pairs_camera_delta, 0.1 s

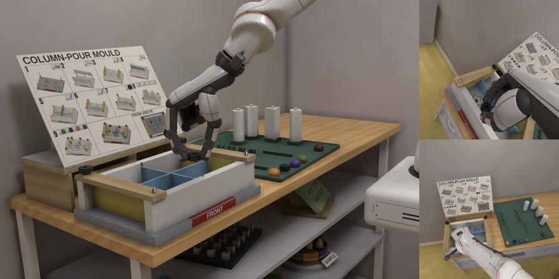R -33 27 1031, 4 97 24, -97 -2 24, 20, tips 21 44 177, 34 87 178, 9 84 178, -15 61 79, -31 59 72. Base. Camera 426, -4 -97 -23

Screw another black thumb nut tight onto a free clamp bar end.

position x=-24 y=+9 z=-30 rotation rx=-1.2 ry=-9.3 rz=-1.7 grip=-15 thumb thumb_x=+4 thumb_y=+29 thumb_z=-10 index index_x=-3 index_y=-15 index_z=-5 middle middle_x=+0 middle_y=-13 middle_z=-5 ring ring_x=+0 ring_y=+0 ring_z=+0 little little_x=+1 little_y=+0 little_z=+0 | base forward=+0 left=+0 turn_left=+0.0
